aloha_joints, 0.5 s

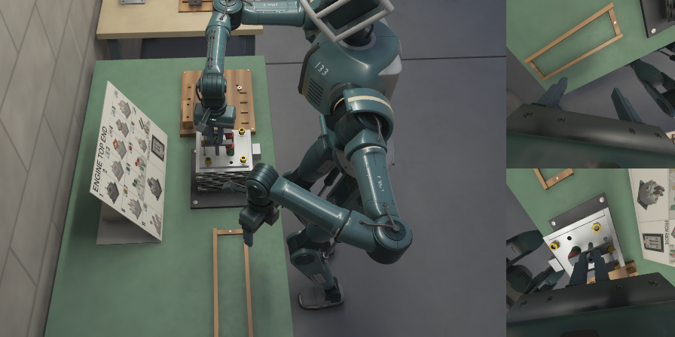R joints 94 3 -93 88 94 -88 5, 405 74 198, 0 0 -100, 98 -18 0, 13. L joints 121 97 -114 128 -88 98 -9, 300 395 211, 0 -1 -100, -66 -75 1, 82. Torso joints 438. Base. Camera 367 1119 1382, -4 -62 -79, -100 6 1
[2.116, 1.691, -1.985, 2.239, -1.534, 1.704, -0.154, 0.74, 1.647, 0.045, -1.615, 1.534, 1.646, -1.534, 0.094, 0.12, 0.438, 0.000, 0.000, 0.000]

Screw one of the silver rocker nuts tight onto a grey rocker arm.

[2.105, 1.691, -1.972, 2.239, -1.531, 1.706, -0.154, 0.74, 1.665, 0.043, -1.635, 1.529, 1.667, -1.518, 1.262, 0.07, 0.438, 0.000, 0.000, 0.000]
